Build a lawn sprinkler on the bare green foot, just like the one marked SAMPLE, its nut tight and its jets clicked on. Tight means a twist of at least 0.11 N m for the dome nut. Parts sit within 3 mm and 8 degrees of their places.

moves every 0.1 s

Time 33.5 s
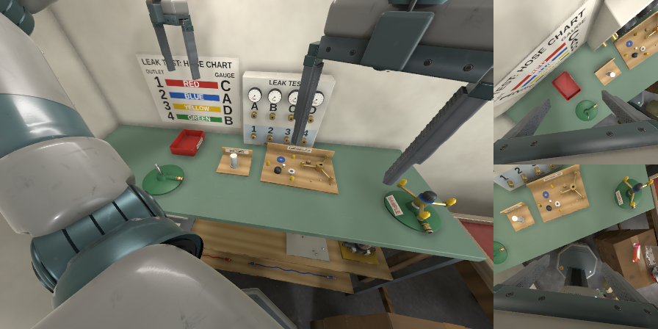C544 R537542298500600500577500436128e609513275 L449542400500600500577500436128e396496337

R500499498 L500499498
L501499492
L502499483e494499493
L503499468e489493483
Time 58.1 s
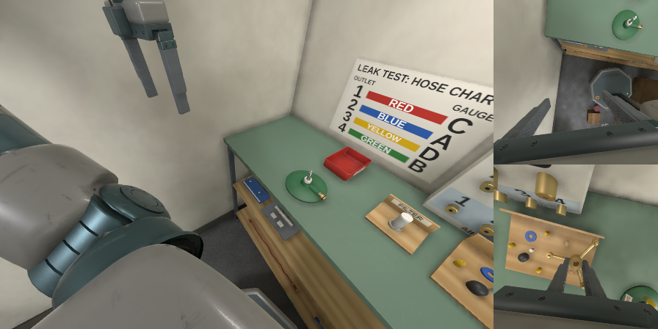C544 R665601238499600500558500418032e651548156 L454542346500600500577500436128e379492310

hold
R497489502
R493480505500499500500
R482472516500497500500
R471469527500496500500
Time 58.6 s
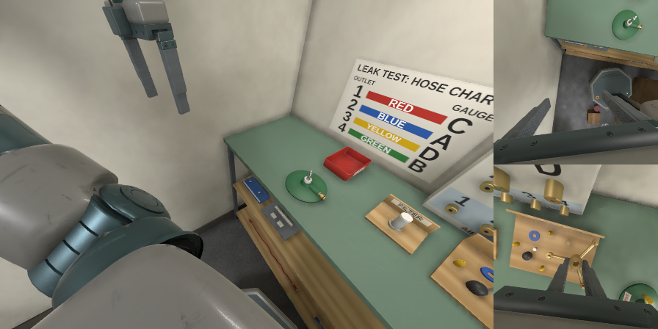C544 R663597239499600500558500419032e651547158 L454542346500600500577500436128e378492311

R459473539500494499500
R451480547500493500500e512485547
R446486551500492500500e512487555
R445490553500492500500e511488558
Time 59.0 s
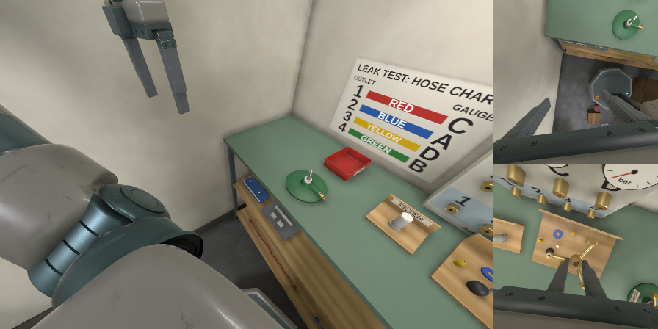C544 R650590253500600499564500423032e655543171 L454541346500600500577500436128e379492310

R444492553501491500500e508488563
R444494553501491501500
R443494554501491501500
R444494553500492501500
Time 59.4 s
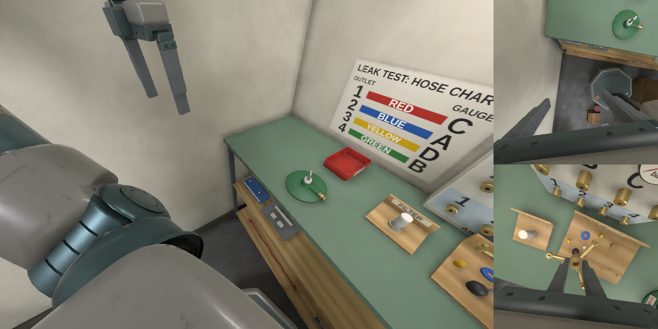C544 R633588269500600500571500429032e657540190 L454542346500600500577500436128e379492310

R444494554500492500500e495488573
R444494553500492500500
R444493553501492500500
R444493553501492500500
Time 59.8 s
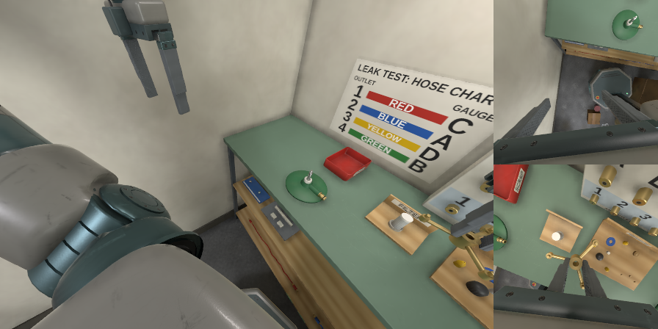C544 R616587286500600499577499436032e655536213 L454542346500600500577500436128e379492310

R444493553501492500500
R444494553501491500500e473490573
R444494553501491501500e469488570
R444494553501491501500
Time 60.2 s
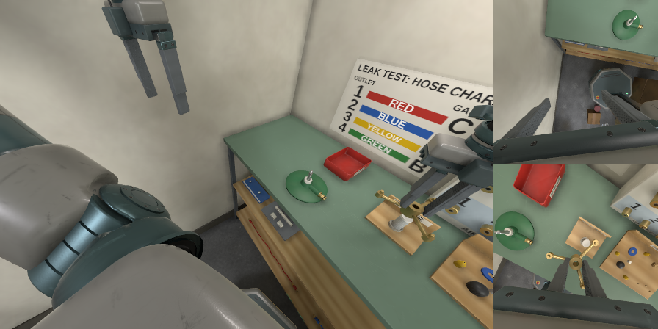C544 R599585303500600499582499443032e648533236 L454542346500600500577500436128e379492310

R444493553501492501500
R444493553501492500500
R445493553501492500500
R445494553501492500500
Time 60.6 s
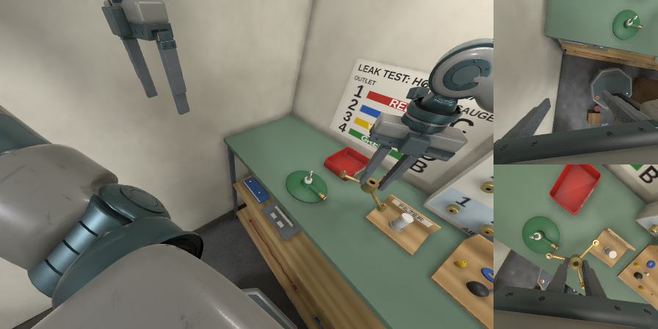C544 R581584320500600499587500450032e635530256 L454542346500600500577500436128e379492310

R445494553501492500500
R445496552501492500500
R449504548501492500500
R455514542501493500500
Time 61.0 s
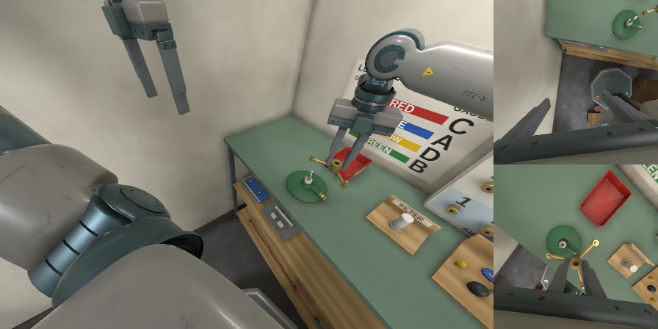C544 R566583334500600499590500457032e619529273 L454542346500600500577500436128e379492310

R469522530501495500500
R482524517
R493518507
hold
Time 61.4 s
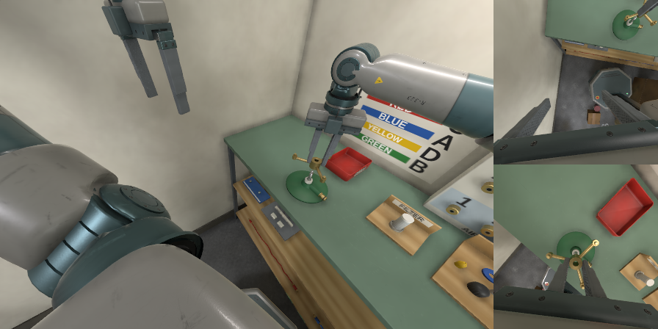C544 R556590344500600499593500462032e611533280 L454542346500600500577500436128e379492309

hold
hold
hold
hold
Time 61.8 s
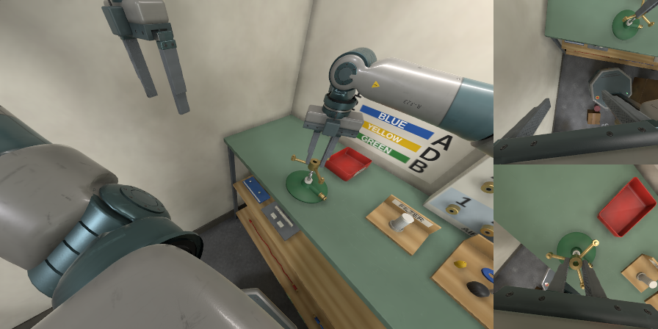C544 R556591344500600500593500462032e611534281 L454542346500600500577500436128e379492310

hold
hold
R501498498
R501498497
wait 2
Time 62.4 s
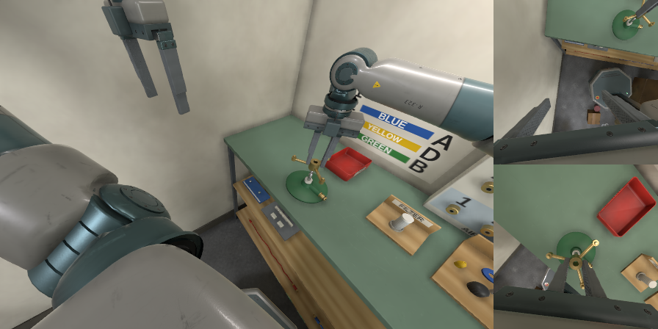C544 R556591344500600500593500462032e612534280 L454542346500600500577500436128e379492310

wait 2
R501502499500499500500
R501506499500498500500
R501510499
R501512499
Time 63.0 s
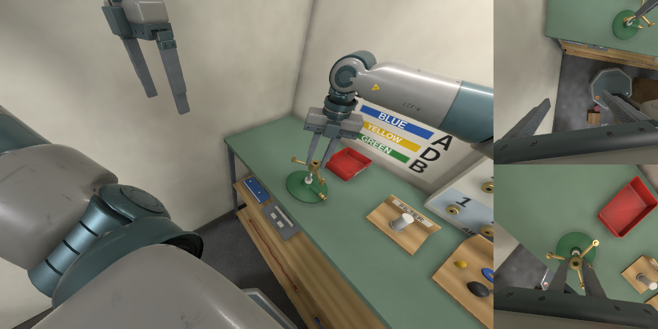C544 R557593344500600499593500464032e612535280 L454542346500600500577500436128e379492310

R500512499
R500512499
R500514498
R500516498
